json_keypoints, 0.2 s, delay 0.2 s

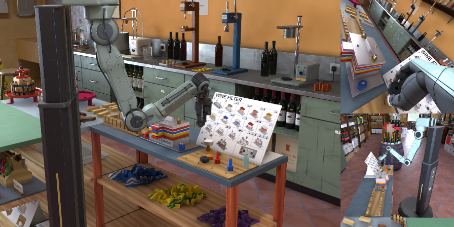R 508 256 155, 2 3 -100, 25 97 3, 36, tips 19 28 149, 31 83 150, 8 82 150, -13 52 68. Base. Camera 353 -1784 763, 0 96 -27, 100 0 -1
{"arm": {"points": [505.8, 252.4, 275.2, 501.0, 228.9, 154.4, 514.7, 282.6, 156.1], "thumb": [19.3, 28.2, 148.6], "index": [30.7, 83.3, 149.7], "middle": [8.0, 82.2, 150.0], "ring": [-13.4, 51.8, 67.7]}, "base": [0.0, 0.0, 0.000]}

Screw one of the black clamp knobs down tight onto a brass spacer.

{"arm": {"points": [431.1, 327.0, 307.8, 431.4, 310.8, 187.2, 430.9, 351.4, 188.6], "thumb": [20.4, 46.7, 143.9], "index": [29.5, 74.5, 147.6], "middle": [7.8, 73.3, 147.0], "ring": [-13.3, 51.9, 67.8]}}
